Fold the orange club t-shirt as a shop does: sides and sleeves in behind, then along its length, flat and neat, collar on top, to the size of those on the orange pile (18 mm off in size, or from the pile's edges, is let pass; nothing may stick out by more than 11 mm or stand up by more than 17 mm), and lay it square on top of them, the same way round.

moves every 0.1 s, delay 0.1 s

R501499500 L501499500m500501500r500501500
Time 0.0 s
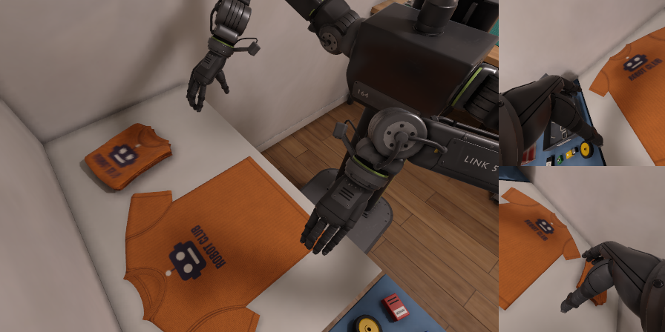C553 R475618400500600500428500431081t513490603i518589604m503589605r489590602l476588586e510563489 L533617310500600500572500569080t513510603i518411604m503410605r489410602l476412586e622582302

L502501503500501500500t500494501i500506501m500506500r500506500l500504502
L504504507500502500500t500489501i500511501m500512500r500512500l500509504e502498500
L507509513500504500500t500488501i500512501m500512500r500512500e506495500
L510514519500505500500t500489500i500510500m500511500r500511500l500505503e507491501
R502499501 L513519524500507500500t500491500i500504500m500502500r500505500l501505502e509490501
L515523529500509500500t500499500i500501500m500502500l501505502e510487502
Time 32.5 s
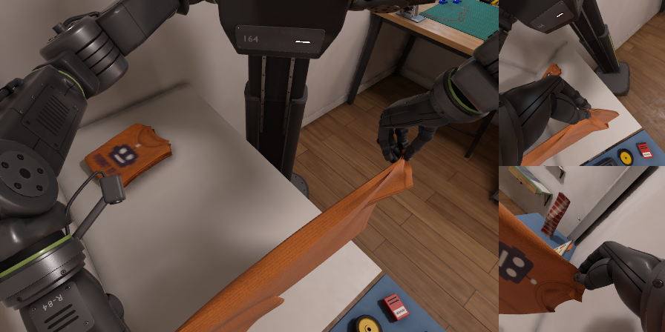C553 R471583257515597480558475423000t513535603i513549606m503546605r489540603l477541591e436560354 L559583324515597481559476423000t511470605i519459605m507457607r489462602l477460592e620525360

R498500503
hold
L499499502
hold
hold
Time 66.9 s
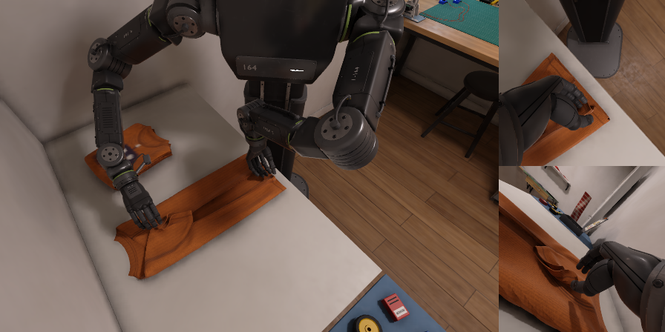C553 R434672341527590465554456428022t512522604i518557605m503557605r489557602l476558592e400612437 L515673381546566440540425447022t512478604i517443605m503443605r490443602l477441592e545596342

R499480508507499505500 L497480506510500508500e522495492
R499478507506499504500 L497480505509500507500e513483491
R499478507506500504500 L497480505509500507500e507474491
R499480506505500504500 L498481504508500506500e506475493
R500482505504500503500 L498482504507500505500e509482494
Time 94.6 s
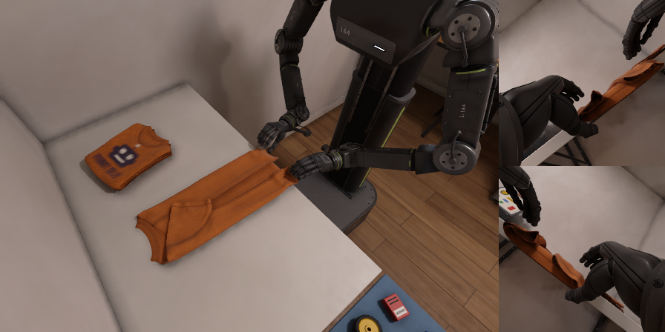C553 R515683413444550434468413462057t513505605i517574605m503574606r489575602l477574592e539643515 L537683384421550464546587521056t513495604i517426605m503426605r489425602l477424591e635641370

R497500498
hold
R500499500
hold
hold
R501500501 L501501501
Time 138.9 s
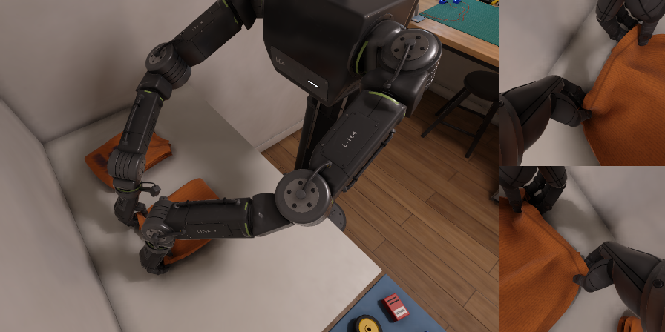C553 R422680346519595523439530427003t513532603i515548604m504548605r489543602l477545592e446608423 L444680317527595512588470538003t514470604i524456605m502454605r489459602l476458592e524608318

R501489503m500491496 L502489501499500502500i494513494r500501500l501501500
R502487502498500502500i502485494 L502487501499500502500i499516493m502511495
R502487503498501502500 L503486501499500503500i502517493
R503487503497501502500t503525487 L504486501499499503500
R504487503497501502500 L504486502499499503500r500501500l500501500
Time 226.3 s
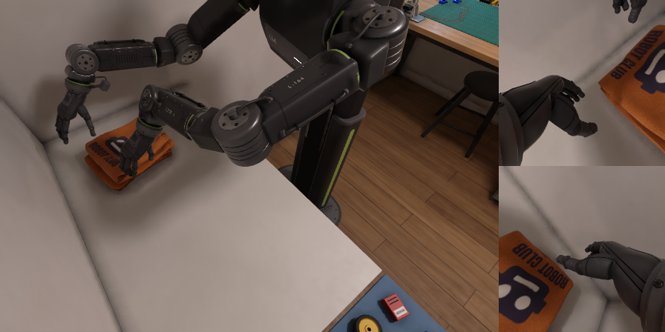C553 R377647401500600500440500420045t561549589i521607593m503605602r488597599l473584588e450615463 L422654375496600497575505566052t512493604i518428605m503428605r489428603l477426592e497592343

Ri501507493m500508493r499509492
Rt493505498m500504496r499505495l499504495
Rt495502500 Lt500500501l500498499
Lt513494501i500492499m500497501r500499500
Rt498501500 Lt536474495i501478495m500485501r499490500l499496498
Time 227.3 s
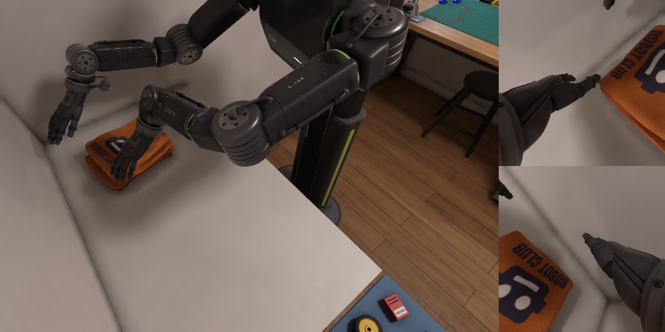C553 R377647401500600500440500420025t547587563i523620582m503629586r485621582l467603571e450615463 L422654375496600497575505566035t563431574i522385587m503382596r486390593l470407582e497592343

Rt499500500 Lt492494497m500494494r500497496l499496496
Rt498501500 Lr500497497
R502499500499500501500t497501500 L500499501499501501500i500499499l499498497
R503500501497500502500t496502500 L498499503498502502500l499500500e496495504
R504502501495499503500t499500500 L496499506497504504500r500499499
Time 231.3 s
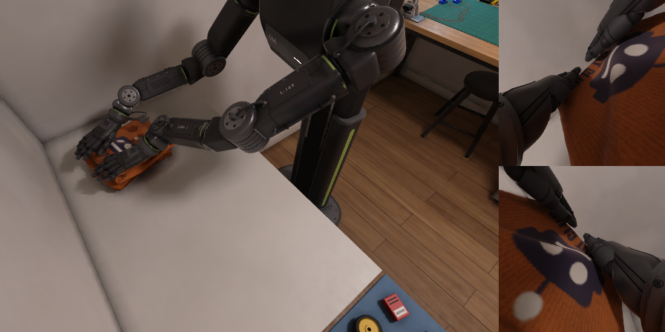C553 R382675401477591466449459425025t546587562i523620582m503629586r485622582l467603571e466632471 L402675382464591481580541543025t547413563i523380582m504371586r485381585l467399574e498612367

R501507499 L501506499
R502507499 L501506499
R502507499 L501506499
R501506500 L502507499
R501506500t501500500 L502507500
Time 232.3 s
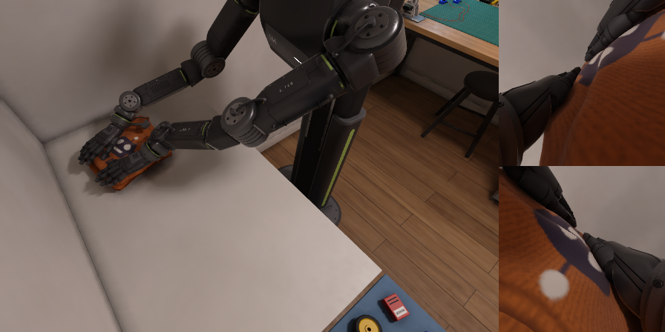C553 R382681401477591466449459425025t547587562i523620582m503629586r485622582l467603571e466632469 L402681381464591481580541543025t547413563i523380582m504371586r485381585l467399574e498614373

Lt499500500
hold
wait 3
R501502500 L502501500l500501501
R502503500t501500500 L502503500t501500499l500498498
R502504500 L502505500
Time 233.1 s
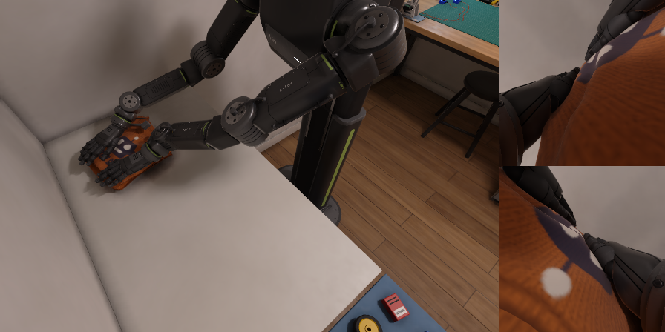C553 R382681401477591466449459425025t546587562i523620582m503629586r485622582l467603571e465632468 L402681381464591481580541543025t546413563i523380582m504371586r485381585l467399574e498614374

R502505500 L502506500
L502506500l500500499
R501503500t499500501 L502505500r500497496l500500499
R501504500 Lt500500501r500497496
Lr500497495
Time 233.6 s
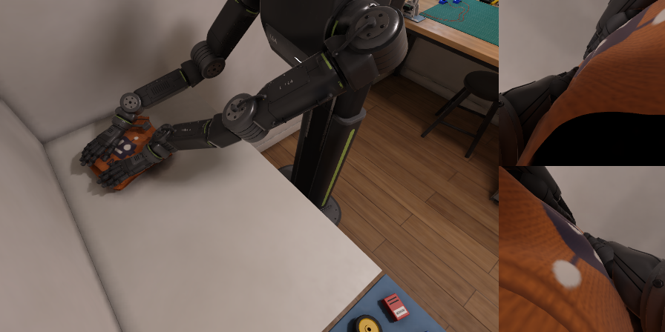C553 R382683401477591466449459425025t547587562i523620582m503629586r485622582l467603571e465632468 L403683382464591481580541543025t547412561i523379581m504371586r485380585l467398572e499615377

R501504500t500499501 L501503499r500497495
R501504500 Lr500498496
R501505500t500500501 L501503499t499501502i499502501r499498496
L502504499r499498495
R501505499
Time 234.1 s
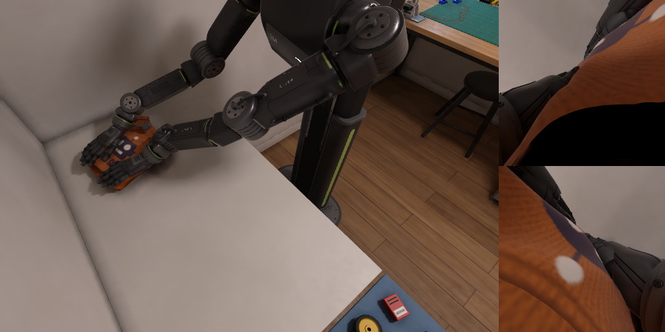C553 R382683401477591466449459425025t547587562i523620582m503629586r485622582l467603571e465631467 L402684382464591481580541543024t547412562i523379581m504371586r486379583l467397571e499615379

Lr500498495
R501505500 Li500501501r500500501
R501506500 L501504498m500500499
Rt499500501
Lt501502502
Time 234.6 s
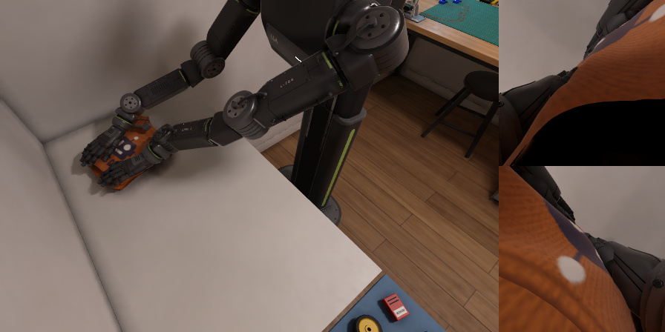C553 R382683401477591466449459425025t547587562i523620582m503629586r485622582l467603571e465631467 L403684382464591482580541544023t546412562i522381582m504371586r485377580l467397571e498615379

hold
Rt500499501 Li500500502
hold
Rt500499502 Li500500501
Li500501500
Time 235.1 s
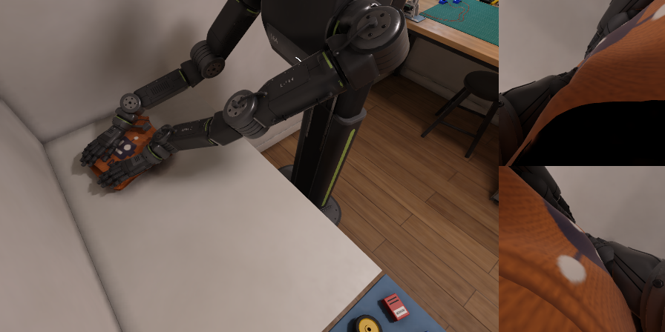C553 R382683401477591466448459425025t546587562i523620582m503629586r485622582l467603571e465631467 L402684381464591482580541544025t546413562i523379581m504371585r485378581l467397571e498615379

Lt500501503i500500499
Lt499501503
Rt499500501 L502505499t498501502
hold
Li500499498
Lt499501502i500499498
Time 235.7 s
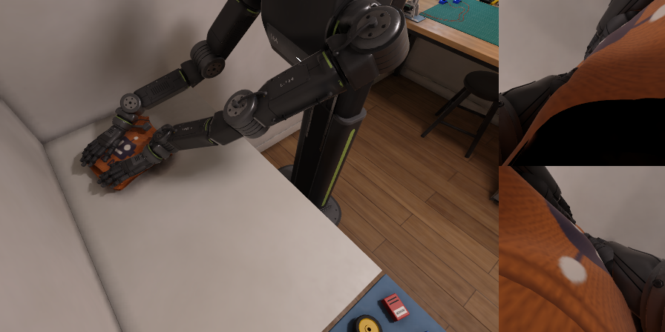C553 R382683401477591466449459425025t547587563i523620582m503629586r485622582l467603571e465631467 L402684382463591481580541543025t545412562i523379581m504371585r485378581l467397571e498615380

Rt500499501 Lt497500502i500499497
R500506500 L501504499t496500502i500499497
R499506499t500500501 L500504498t497500502i500499497
R499506499 L499505498t498501502i500500497
R498506498 L499505497i500499496
L499504497
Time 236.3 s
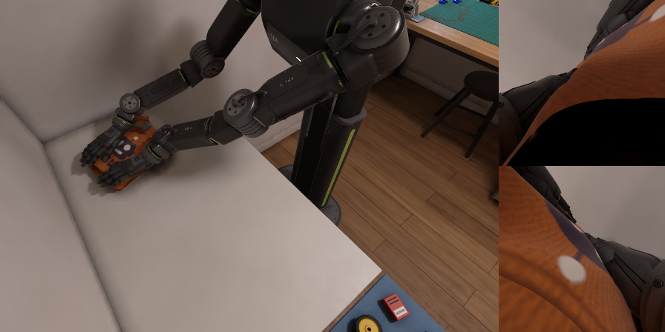C553 R382683401477591466449459425025t548587562i523620582m503629586r485622582l467603571e464631466 L402684382463591482580541543025t543412562i523377579m504371585r485378581l467397571e498614381

R497506498t499500501 L498504496t498500502i500501501
R497506498 Lt497500502i500502503
R496506498t498500501 Lt497500502i500502504
R499501499500500500500 L499502498500500500500t499501502i500501503
Li500502503
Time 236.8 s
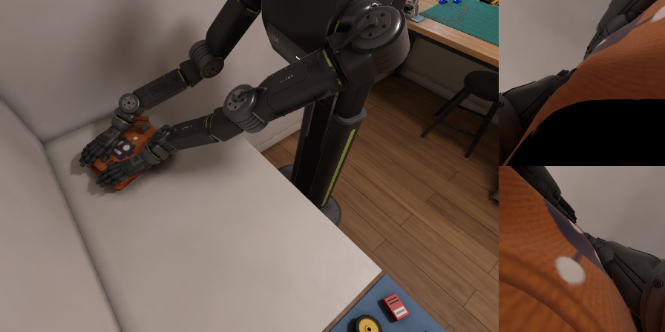C553 R381683401477591466449459425025t548587562i523620582m503629586r485622582l467603571e464630465 L401684381463591482580541543024t543412563i523379580m504371585r485378581l467397571e498614383

R500502500t498500501 L500502498500500499500i500500501
hold
Lt499500501
Li500501501
Lt499500500i500501500
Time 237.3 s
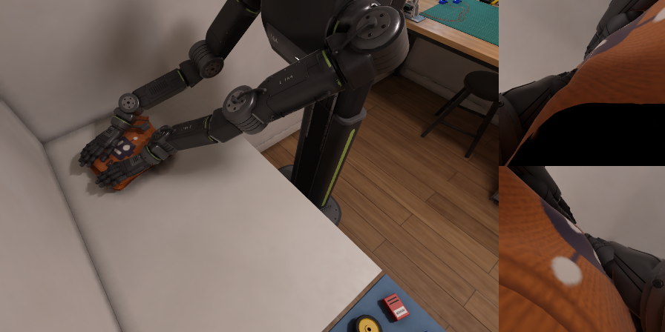C553 R381683401477591465449458425025t546587563i523620582m503629586r485622582l467603571e464630466 L401684381463591482580541543025t543412563i523379580m504371585r485378581l467397571e498614383

R500502499 L501501498i500501501
R500499500501500500500 L502499499
R500495500t500500501 L502494499500499498500
R501490501502500499500 L504489499
R501484501502500499500 L505482499500499497500
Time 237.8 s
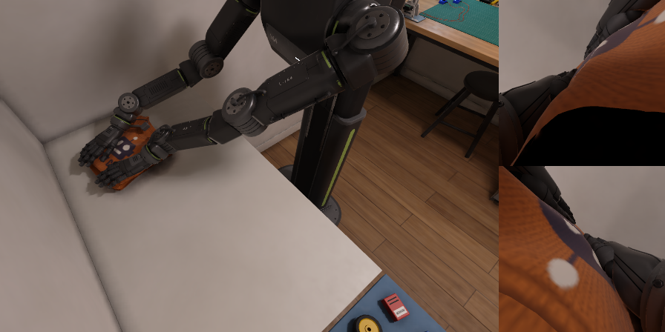C553 R381683401477591466449459425025t546587563i523620582m503629586r485622582l467603571e464631466 L401683381463591482580541543024t542412563i523379581m504371585r485378581l467397571e498614380

R501478502503500498500 L507477499500499496500
R501474503504500498500t499501499 L509473498501499496500t502500500
R501472503504500497500t500500499 L511471497502499495500t504500499
R501472503505500497500t501500499 L512471497503499495500t503500499
R501471504505500497500t501500500 L512472497503499494500t503500499
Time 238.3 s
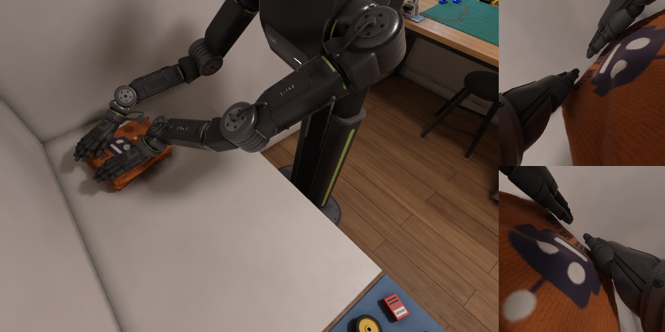C553 R381675402479593470448463423025t546587563i523620582m503629586r485622582l467603571e464631471 L403675381468593482582537545024t544412563i523380582m504371585r485378581l467397571e499613366

R501471504506501496500 L512472497504499494500e500488475
R501471504507501495500 L512473498505499492500t501500500
R501471505509501494500t501500500 L513473499505499492500
R502471506509501494500t499500500 L514474500505499491500t501501500
R503471507509501494500t501500500 L514474500505499491500
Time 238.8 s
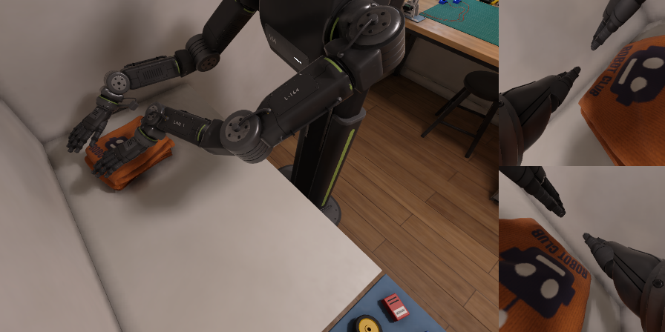C553 R381664404485596478445474421025t547587563i523620582m503629586r485622582l467603571e461628473 L408664380477596487584527548024t547413562i523380582m504371585r485378581l467397571e499609355

R503471508508501495500 L514475501505498492500t499500500
R503472508508501495500 L514476501504498492500t499500500
R504474508507501495500 L513478502504499493500
R503476507506501496500t499501500 L512481502503499494500e498490492
R503482506504501497500 L510485501503499496500e498489492
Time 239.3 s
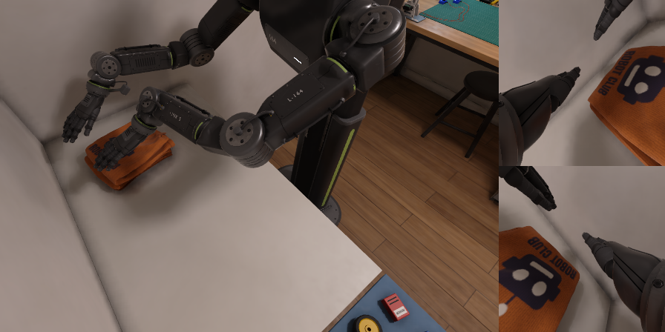C553 R382653407492599489443487419026t548587562i523620582m503629586r485622582l467603571e457624475 L413655381488599492585515551025t546413562i523380582m504371585r485378581l467397571e499605350

R502486503503501498500 L508489501502499497500e497489494
R502492502 L505493500
R502496501501500499500 L503496500
hold
hold
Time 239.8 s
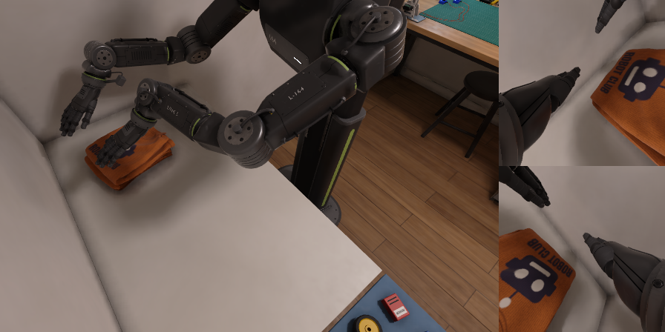C553 R382648409495600494441492419025t547587562i523620582m503629586r485622582l467603571e455622475 L416651381492600495585510552025t546413562i523380582m504371585r485378581l467397571e499601347

hold
R502501499499500501500
R502505499498500502500
R502510499497499503500
R502515499495499503500
R503519498494499504500
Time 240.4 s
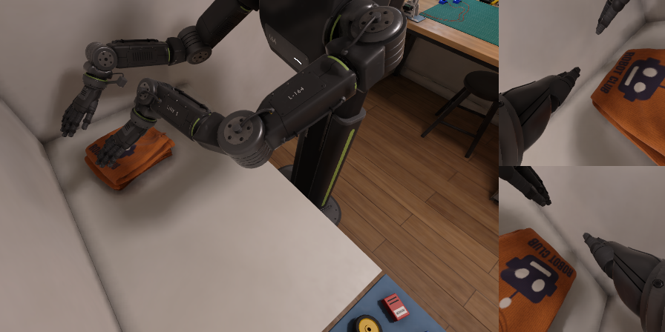C553 R382649409494600492442490419025t547587562i523620582m503629586r485622582l467603571e455623476 L416651381492600495585509552025t546413562i523380582m504371585r485378581l467397571e499601347

R504522497492499505500
R506524496492500506500
R507524495491500507500
R508523493491500507500
R510522491491500506500
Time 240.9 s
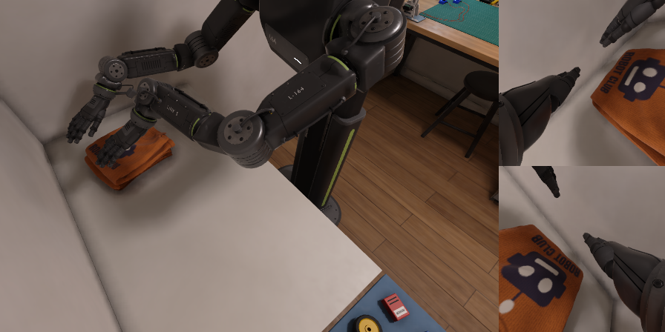C553 R383658407488598482444478420025t547587562i523620582m503629586r485622582l467603571e461628477 L416651381492600495585509552025t546413562i523380582m504371585r485378581l467397571e499601347

R512519489493500505500
R514516486494500505500
R516513484495500504500
R517512484495501504500
R518512483495501503500
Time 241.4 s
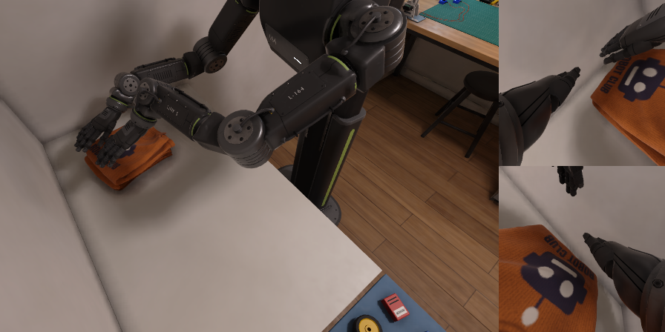C553 R387666402481594472446466423025t547587562i523620582m503629586r485622582l467603571e467633477 L416651381492600495585509552025t546413562i523380582m504371585r485378581l467397571e499601347

R517513484495501503500
R514516487496501503500
R510520491496501503500
R506523495
R503524497
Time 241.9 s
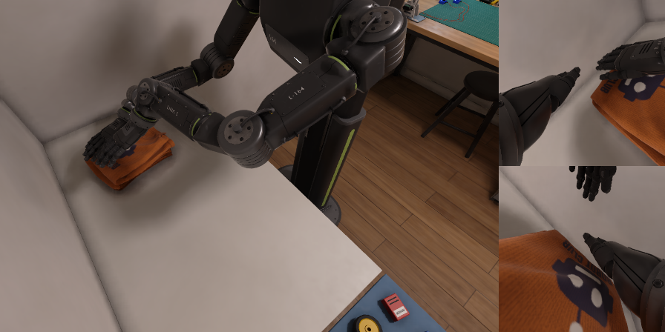C553 R393672397476591467446459426025t547587562i523620582m503629586r485622582l467603571e473637474 L416651381492600495585509552025t546413562i523380582m504371585r485378581l467397571e499601347

R502523499
R501520499
R501516500
R501511500
R501507500
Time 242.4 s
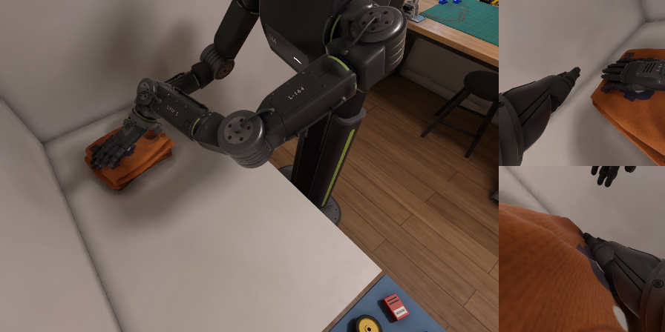C553 R393681396475591466447458427025t547587562i523620582m503629586r485622582l467603571e473636473 L416651381492600495585509552025t546413562i523380582m504371585r485378581l467397571e499601347

hold
hold
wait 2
Rt499500501
R502502500
R502504500
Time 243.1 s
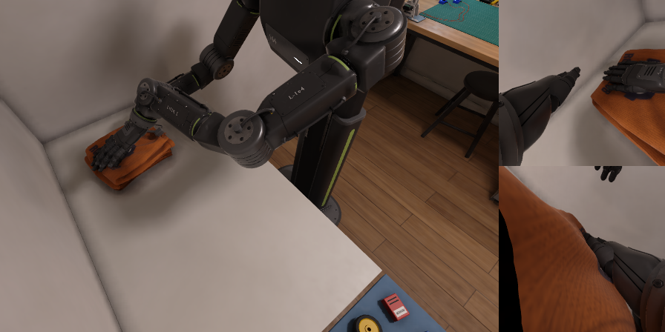C553 R393683396475591466446458427025t547587562i523621581m503629586r485622582l467603571e472636473 L416651381492600495585509552025t546413562i523380582m504371585r485378581l467397571e499601347

R502506500t500499500
R501506500t501499500
Rt500500501
R501506501
R502506501t501499501
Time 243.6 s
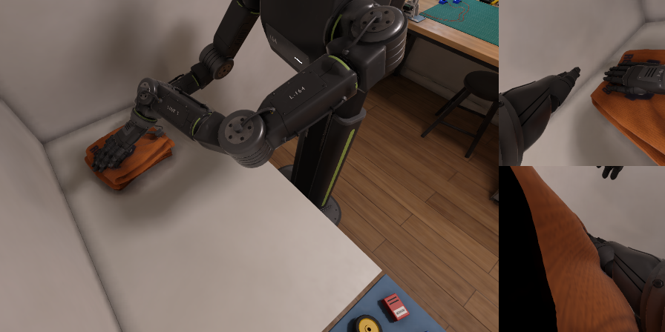C553 R393684396475590465447457427025t546588562i523621581m503629586r485622582l467603571e472636472 L416650381492600495585510552025t546413562i523380582m504371585r485378581l467397571e499601347

R502507501l499500501
Rt501499502i499499501
Rl500499502
R502507500t501498503i500498502
Ri500498502l500498502
hold
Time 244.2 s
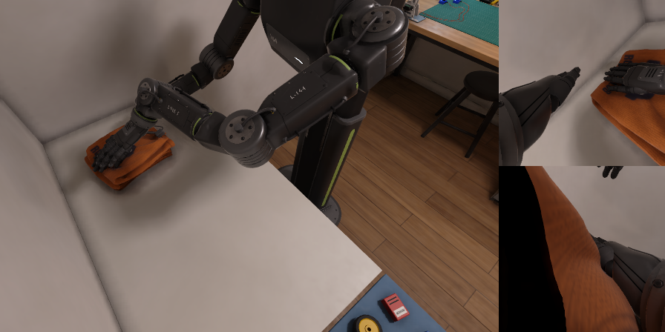C553 R393684396475590465446457427025t547588561i522621581m503629585r485622582l466604571e472636472 L416650381492600495585510552025t546413562i523380582m504371585r485378581l467397571e499601347

Rt500498503
Rt500498504
hold
R502508501l500498502
hold
Ri501499502
Rr500500501l501499502
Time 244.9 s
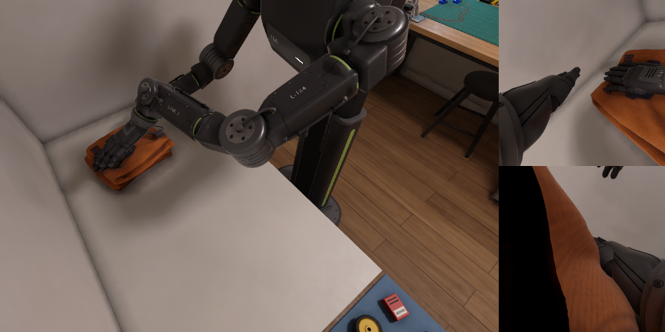C553 R393684396475590465447457427025t547588562i522621581m503629585r485622582l466603571e472636472 L416650381492600495585510552025t546413562i523380582m504371585r485378581l467397571e499601347

R501507500t500497504
R500508500
R499508499i500498501l500499501
R499508498
R498508498i500499500
